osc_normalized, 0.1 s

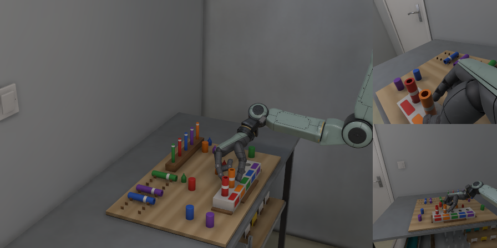R 448 314 85, -47 54 -70, 75 66 0, 16, tips 19 31 148, 20 81 150, 8 52 83, -14 49 78. Base. Camera -293 1582 899, 54 -74 -39, -81 -59 0

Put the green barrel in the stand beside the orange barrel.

[0.055, -0.031, 0.063, -0.007, -0.039, 0.027, 0.71, 0.000, 0.000, 0.000, 0.000, 0.000, 0.000, 0.000, -0.001, 0.010, 0.000, 0.000, 0.000, 0.000, 0.000, 0.000]
